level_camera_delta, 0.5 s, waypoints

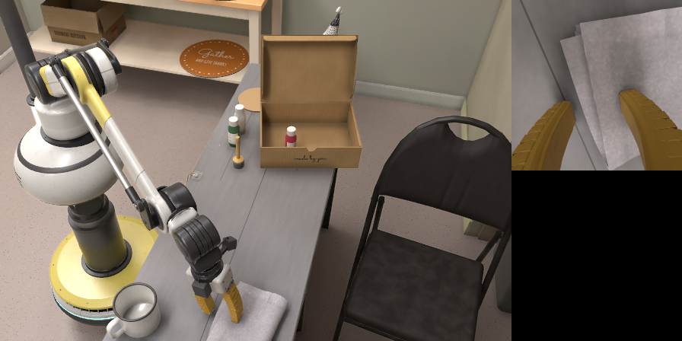R -79 1034 584, 16 98 -7, 90 -17 -40, 53. Camera 1054, 0 70 71, 100 0 0

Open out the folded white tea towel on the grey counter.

R500510500500499500499
